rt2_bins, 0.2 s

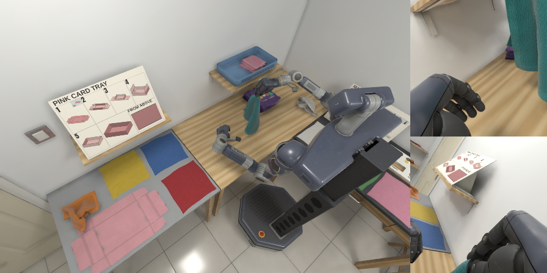R 517 -39 362, 19 55 -81, 37 73 58, 0, tips 14 39 126, 21 50 126, 4 50 126, -13 47 122, -28 49 109. L 491 169 143, 9 -49 -87, -83 44 -34, 36, tips 15 -21 124, 21 -73 125, 4 -72 125, -13 -73 122, -28 -75 109. Base. Camera -76 751 1225, 48 -33 -81, -55 -84 2

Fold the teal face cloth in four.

0 127 129 129 128 126 138 255 128 128 128 128 128 128 128 128 128 128 128 128 128 128 128 130 127 131 119 136 129 157 128 128 128 128 128 128 128 128 128 128 128 128 128 128 128 128 128 128
